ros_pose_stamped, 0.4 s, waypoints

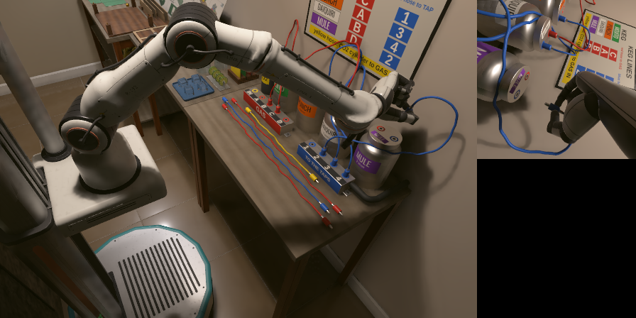R 891 -321 316, 84 -45 -31, 48 88 3, 3, tips 26 48 154, 26 81 157, 9 64 89, -14 61 79, -31 60 72. Base. Camera 69 -696 866, 36 59 -72, 87 -50 2
pose: {position: {x: 0.8910, y: -0.3210, z: 0.3163}, orientation: {x: 0.212, y: 0.782, z: -0.132, w: 0.570}}
gripper: {position: 0.0029}
thumb: {thumb_x: 0.0259, thumb_y: 0.0484, thumb_z: 0.1543}
index: {index_x: 0.0257, index_y: 0.0809, index_z: 0.1568}
middle: {middle_x: 0.0091, middle_y: 0.0643, middle_z: 0.0889}
ring: {ring_x: -0.0140, ring_y: 0.0613, ring_z: 0.0789}
little: {little_x: -0.0313, little_y: 0.0597, little_z: 0.0720}
base: {forward: 0.0000, left: 0.0000, turn_left: 0.000}

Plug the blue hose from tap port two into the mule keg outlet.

pose: {position: {x: 0.8898, y: -0.3230, z: 0.2771}, orientation: {x: 0.200, y: 0.787, z: -0.144, w: 0.565}}
gripper: {position: 0.0000}
thumb: {thumb_x: 0.0263, thumb_y: 0.0557, thumb_z: 0.1515}
index: {index_x: 0.0268, index_y: 0.0729, index_z: 0.1527}
middle: {middle_x: 0.0091, middle_y: 0.0643, middle_z: 0.0882}
ring: {ring_x: -0.0143, ring_y: 0.0620, ring_z: 0.0783}
little: {little_x: -0.0307, little_y: 0.0597, little_z: 0.0724}
